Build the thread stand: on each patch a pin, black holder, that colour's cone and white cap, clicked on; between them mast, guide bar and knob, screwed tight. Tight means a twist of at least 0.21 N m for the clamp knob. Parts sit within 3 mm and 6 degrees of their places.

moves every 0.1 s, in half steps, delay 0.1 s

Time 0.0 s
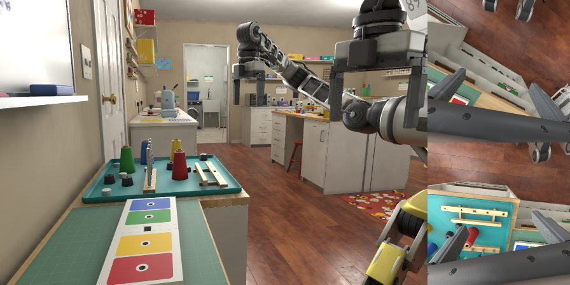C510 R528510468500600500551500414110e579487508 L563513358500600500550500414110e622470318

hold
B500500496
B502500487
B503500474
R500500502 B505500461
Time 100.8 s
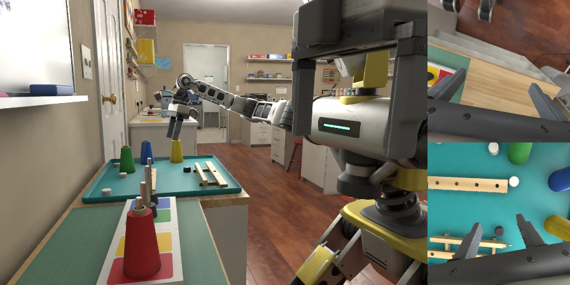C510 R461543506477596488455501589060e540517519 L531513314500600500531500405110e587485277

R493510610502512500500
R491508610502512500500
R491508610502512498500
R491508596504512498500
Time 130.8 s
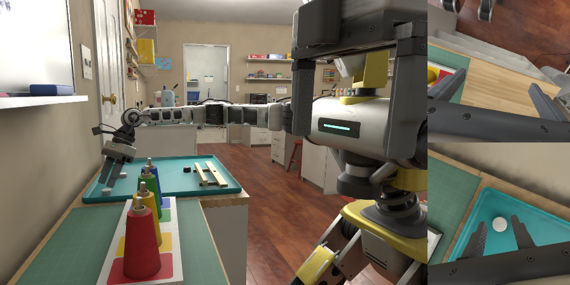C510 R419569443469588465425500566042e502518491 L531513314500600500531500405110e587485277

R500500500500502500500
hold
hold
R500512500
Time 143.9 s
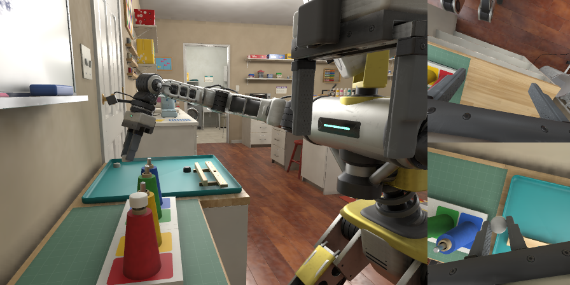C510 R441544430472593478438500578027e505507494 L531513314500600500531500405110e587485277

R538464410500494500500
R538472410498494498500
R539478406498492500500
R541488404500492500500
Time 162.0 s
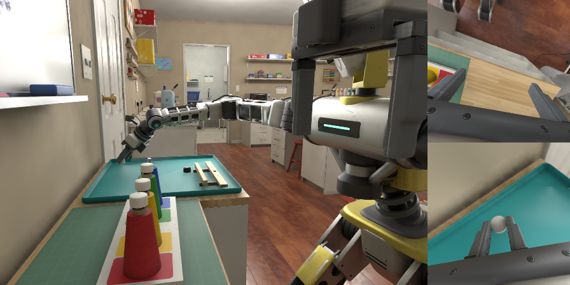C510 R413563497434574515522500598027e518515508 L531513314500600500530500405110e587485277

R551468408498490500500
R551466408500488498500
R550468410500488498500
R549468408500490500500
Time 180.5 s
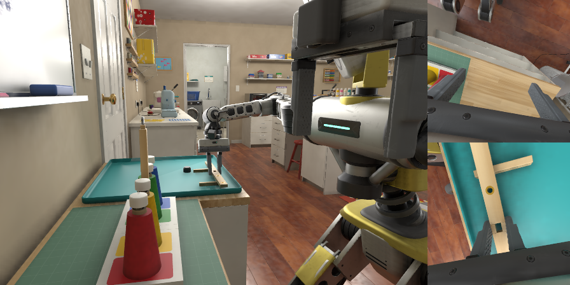C510 R502574488505597476402500481023e568512523 L531513314500600500531500405110e587485277

R479444437
R474440421
R470440414
R470440412
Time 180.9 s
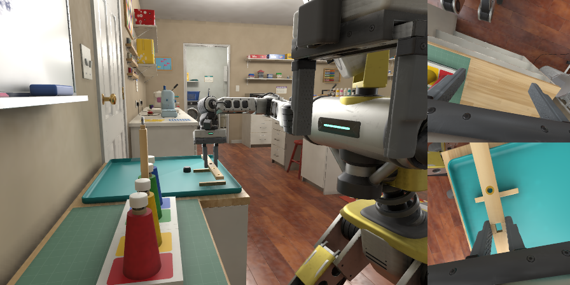C510 R498563475505597477402500481023e558514523 L531513314500600500531500405110e587485277

R470438412
R472438413
R472440413500502500500
R470442414
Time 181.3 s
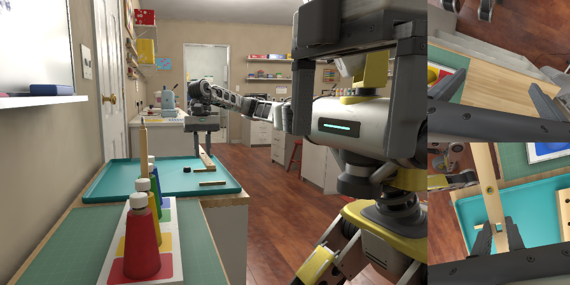C510 R492549456505597477402500481023e538516519 L531513314500600500531500405110e587485277

R470440414e405490441
R470440412e409478431
R472440413e417476428
R472440413e426474422
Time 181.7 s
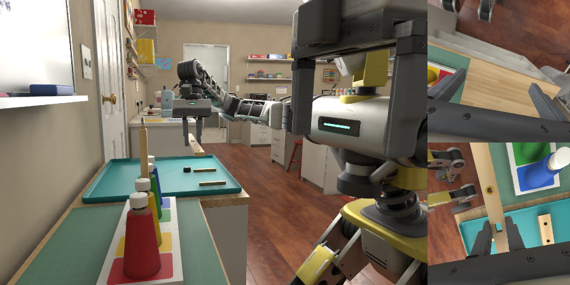C510 R485536437505597477402500482023e516514506 L531513314500600500531500405110e587485277

R470440412e440460423
R470440412e454446424
R472440415e466438424
R472440415e476432421
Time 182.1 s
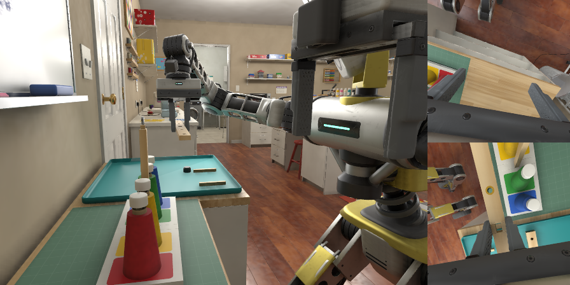C510 R479523418505597477402501482023e502505488 L531513314500600500531500405110e587485277

R468444412e482434415
R468452408e484448409
R469472404498502502500
R467492404
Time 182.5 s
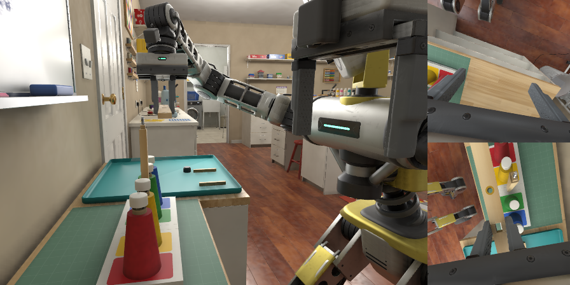C510 R472511399505597477402501482023e497492469 L531513314500600500530500405110e587485277

R472506421
R481512443500500500500
R489510471
hold
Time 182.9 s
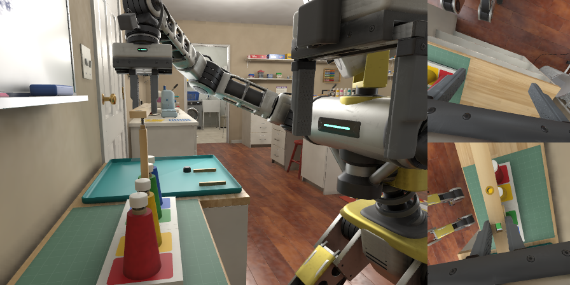C510 R467511382505597477402500482023e495489452 L531513314500600500531500405110e587485277

hold
hold
R500506502
R498512502
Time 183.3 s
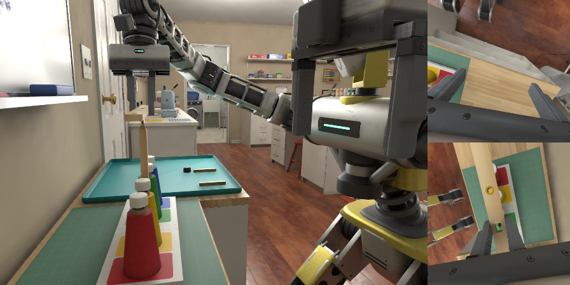C510 R466511381504597477402500482023e495490451 L531513314500600500531500405110e587485277

R498516502
R500520502
R500520502
R500518500
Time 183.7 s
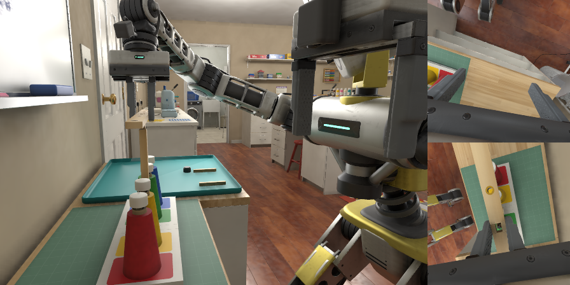C510 R466515381504597477402500482023e494491452 L531513314500600500531500405110e587485277

R500514498
R500512500
R500510500
R500510500
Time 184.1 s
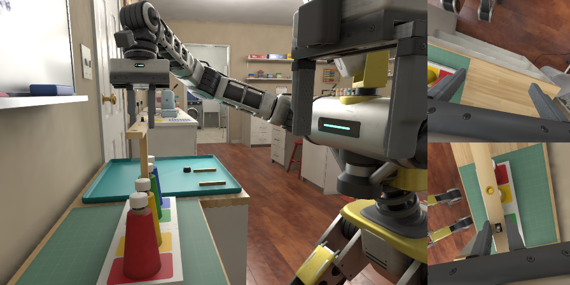C510 R466518381504597477402500482023e494493453 L531513314500600500531500405110e587485277

hold
hold
R500500500
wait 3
R500500500500500500517
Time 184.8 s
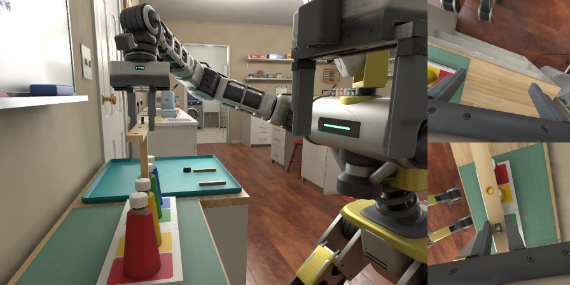C510 R466519381504597476402500482023e493494453 L531513314500600500531500405110e587485277

R500502500
hold
hold
R500490502
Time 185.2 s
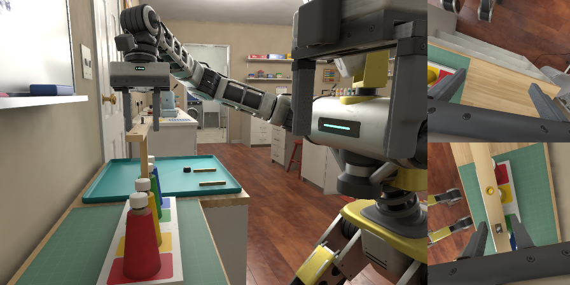C510 R466519381504597476402500482040e493494454 L531513314500600500531500405110e587485277

R500462504
R501448520500506500504
R503464552502520500500
R504486582504532500500
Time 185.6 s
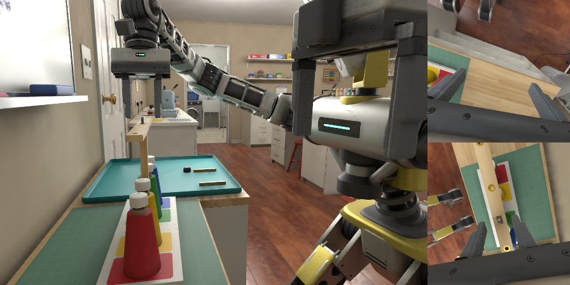C510 R466512384504597477401500486044e494491453 L531513313500600500531500405110e587485277

R505498596506536498500
R505502596506536498500
R505504594506536498500e528494579
R505508594506536498500e534492578
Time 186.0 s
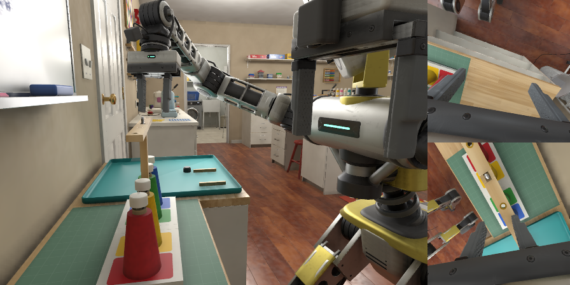C510 R467511405498598480401501513044e497491470 L531513314500600500531500405110e587485277

R505516594506536498500e532506574
R505526594506536498500e533520572
R505534594506536496500
R507544594504536496500
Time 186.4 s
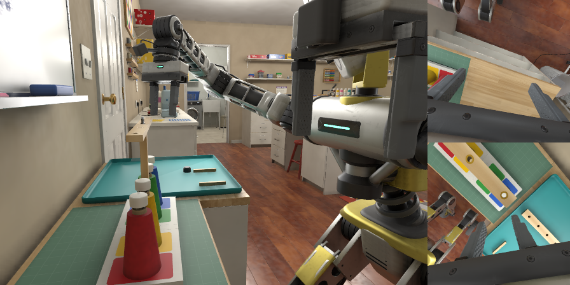C510 R469516425494599485408501540044e505492487 L531513314500600500531500405110e587485277

R508552592504534496500
R506558588504532496500
R506560586504532494500
R506560586504534494500
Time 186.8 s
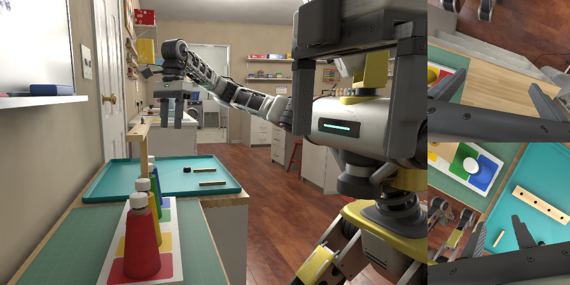C510 R470527445494599489422502562044e513501501 L531513314500600500531500405110e587485277

R508560588504534496500
R508562588504532496500
R506562586504532496500
R506560586504532496500
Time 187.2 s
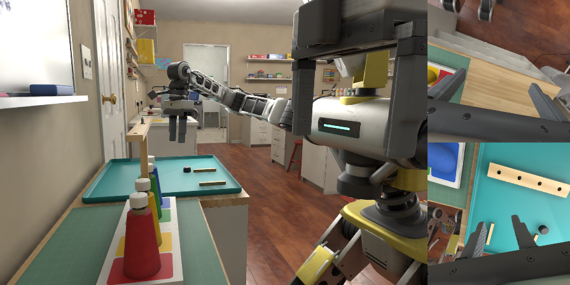C510 R472541465495600493440502580044e524510512 L531513314500600500531500405110e587485277

R508560586504532496500
R508560586504534496500
R506560586502534496500
R508560586502532496500
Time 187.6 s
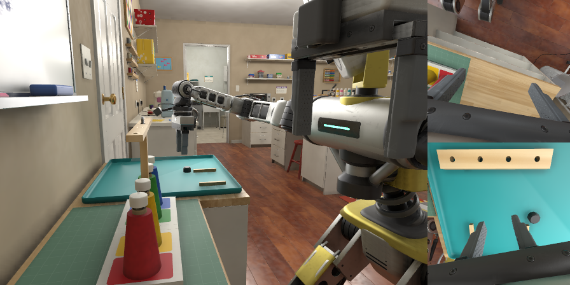C510 R473554483497600497462502592044e535516518 L531513314500600500531500405110e587485277

R508560586504532496500
R506554580504530496500
R505544564504524496500
R504530542502516498500
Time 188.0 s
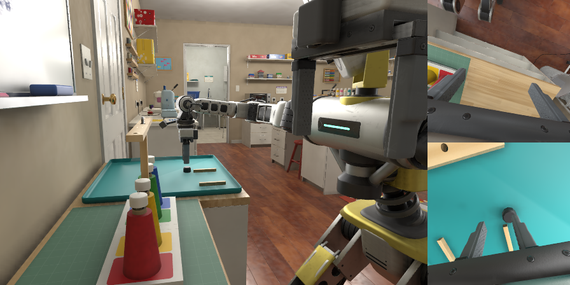C510 R475566501500600499484501599044e544519521 L531513314500600500531500405110e587485277

R501512518
R500502504
hold
hold
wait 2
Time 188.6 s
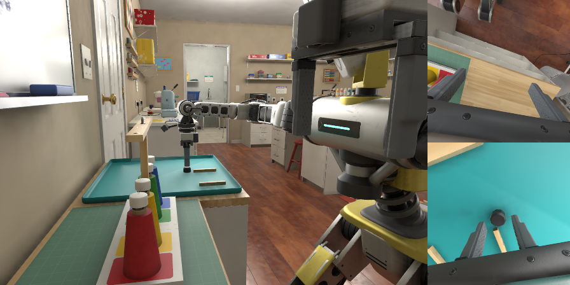C510 R475569505500600500489500599044e545520521 L531513314500600500531500405110e587485277

R500500498
hold
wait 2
R500514498
R502526498500502500500
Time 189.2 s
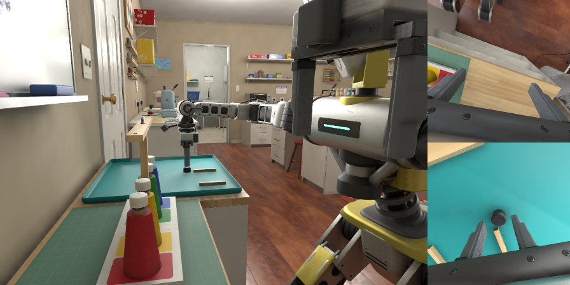C510 R475569505500600500489500599044e545520521 L531513314500600500531500405110e587485277

R502528500
R500524502
R500516500
R500508500500500500460
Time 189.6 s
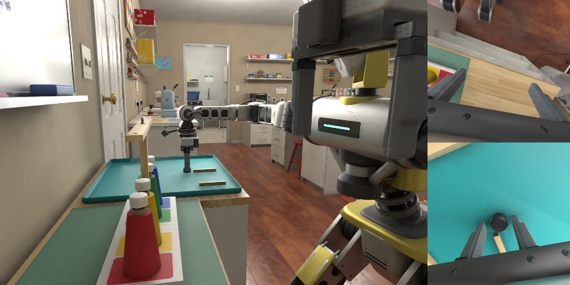C510 R475574505500600500490500599044e545520521 L531513314500600500531500405110e587485277

R500502500500500500460
R500500500500500500470
hold
R500496496500498500500
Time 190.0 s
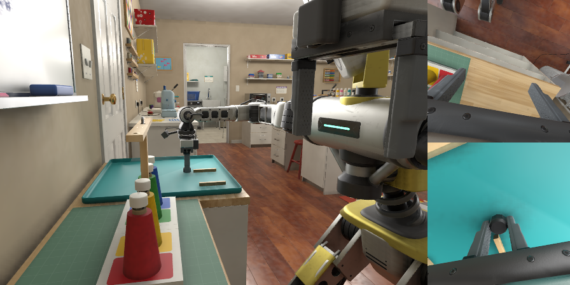C510 R475575505500600500490500599029e545520521 L531513314500600500531500405110e587485277

R499476480500488500500
R496454460500478500500
R495440438500466500500
R494434422500458500500
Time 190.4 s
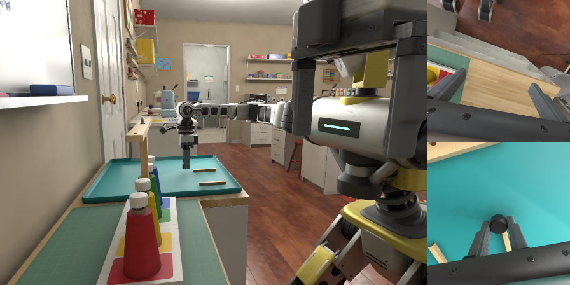C510 R475569499500600500478500598029e544519521 L531513314500600500531500405110e587485277

R494430414500454500500
R494430414500454498500
R492432414500454498500
R492432414498454500500e445468469
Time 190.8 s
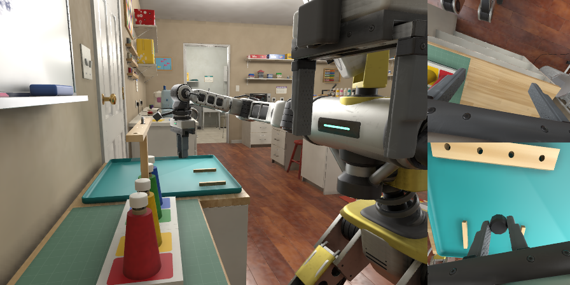C510 R473553480500600501446500584029e535516517 L531513314500600500531500405110e587485277

R494432414498454500500e448460467
R494432414500454500500
R492434414500454500500
R492432414500454500500
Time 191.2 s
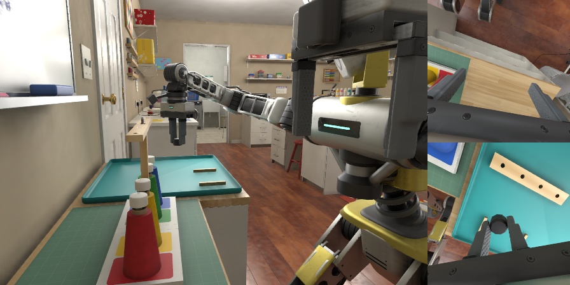C510 R472539461500600501420500560029e522509510 L531513314500600500531500405110e587485277

R494430414498454500500
R492432414498454500500e457442438
R492432414500454500500e469426434
R494432414500454500500e479420431
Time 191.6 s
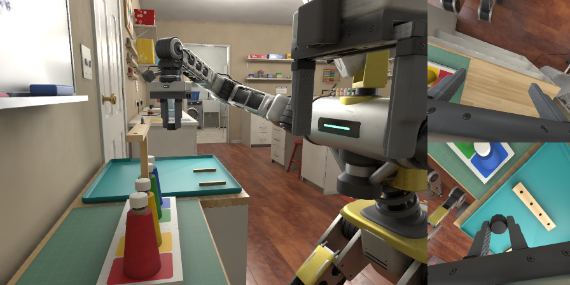C510 R470524442500600500404500529029e511498498 L531513314500600500531500405110e587485277

R494436412500452500500e488420425
R492442410498450500500e492426420
R491462401498448500500e486450415
R491482395500444502500e476474411
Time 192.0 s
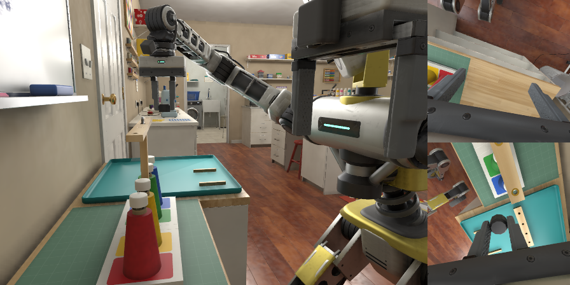C510 R469510423501600500400501492029e507481481 L531513314500600500531500405110e587485277

R491494391500442502500e475488407
R491496389498440500500e479494401
R491498389498440500500
R491500395500444502500
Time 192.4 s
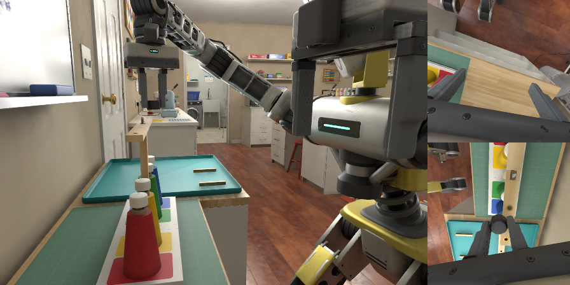C510 R467509399501600500413501450029e502477460 L531513314500600500531500405110e587485277

R494502416500454502500
R497504440500466500500
R497504470498482500500
hold
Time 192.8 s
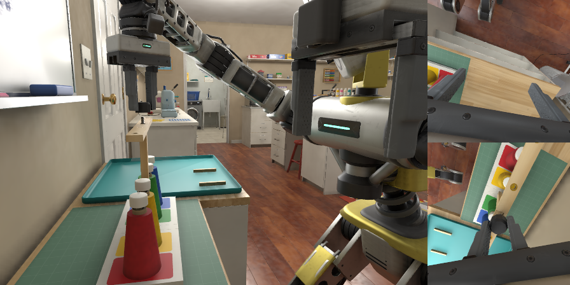C510 R466509382500600501433501426029e501478441 L531513314500600500531500405110e587485277

hold
R500500500
hold
R500502500
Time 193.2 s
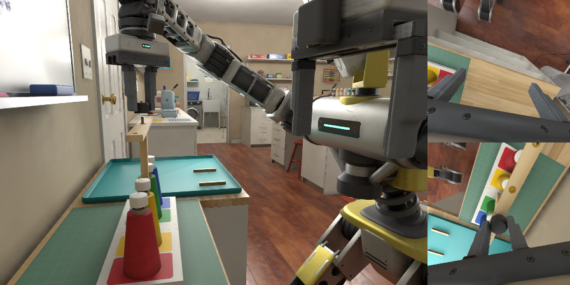C510 R466509382500600500433500425029e501479440 L531513314500600500531500405110e587485277

R500506502
R498510502
R498512500
R500514500
